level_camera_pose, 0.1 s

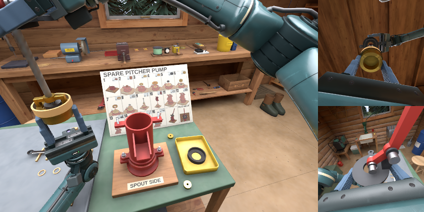R -228 24 253, -87 41 -27, -31 -4 95, 91. L -229 206 261, 0 -100 0, 83 0 56, 58. Base. Head -11 34. Camera 508, 0 57 82, 100 0 0
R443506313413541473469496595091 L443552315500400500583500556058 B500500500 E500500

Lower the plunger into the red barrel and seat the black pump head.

R443505313412540474469495595081 L443551315501400500581501558049
